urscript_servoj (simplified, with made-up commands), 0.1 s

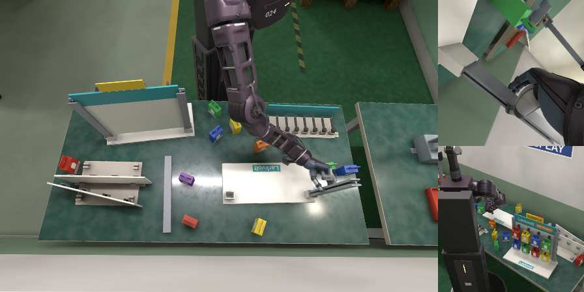R joints 45 17 -100 51 -65 -56 54, 618 -103 146, 88 -48 1, 48 88 -1, 20, tips 2 22 103, 18 54 105, 4 54 105, -8 34 50, -18 32 46. Torso joints 774. Base. Camera 478 -505 920, -25 24 -94, 60 80 4
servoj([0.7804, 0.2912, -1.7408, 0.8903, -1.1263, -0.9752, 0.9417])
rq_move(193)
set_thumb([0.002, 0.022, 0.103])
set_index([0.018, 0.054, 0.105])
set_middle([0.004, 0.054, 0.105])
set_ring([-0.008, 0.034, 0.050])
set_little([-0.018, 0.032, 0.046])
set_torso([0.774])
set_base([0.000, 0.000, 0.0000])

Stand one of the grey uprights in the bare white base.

servoj([0.7782, 0.2962, -1.7446, 0.8952, -1.1283, -0.9667, 0.9483])
rq_move(240)
set_thumb([0.009, 0.037, 0.100])
set_index([0.018, 0.046, 0.103])
set_middle([0.004, 0.047, 0.103])
